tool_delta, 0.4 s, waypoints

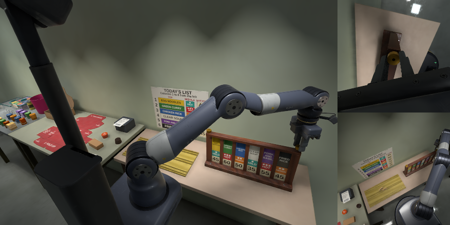R 499 529 594, 0 100 -1, -2 -1 -100, 25. Base. Camera 764, -5 46 89, 99 11 0

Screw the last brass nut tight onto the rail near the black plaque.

R500500508500500500475 B500500500
